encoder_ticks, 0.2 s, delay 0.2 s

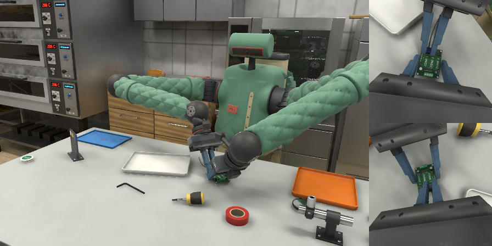R joints 99 23 -94 110 -102 54 34, 716 185 29, 30 53 -79, 87 -50 0, 10. L joints -50 137 36 101 -17 65 -103, 723 217 18, -34 -58 -74, -87 50 0, 54. Torso joints 476. Camera 1515 666 490, -76 -57 -31, -60 80 1
3177,2312,976,3302,886,2658,2430,10,1477,3611,2463,3197,1851,2789,878,54,476

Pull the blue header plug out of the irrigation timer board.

3177,2312,976,3300,887,2659,2428,0,1469,3612,2462,3197,1849,2782,875,44,476
